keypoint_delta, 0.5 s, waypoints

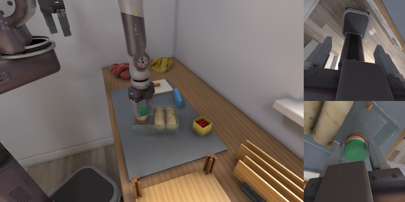R -48 422 523, 1 100 0, -71 1 -70, 57. L -394 147 726, 0 100 0, 83 0 -57, 94. Base. Camera 494, -2 58 81, 100 3 0

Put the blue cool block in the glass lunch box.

R545461541490501477508500524 L499500499 B500500500
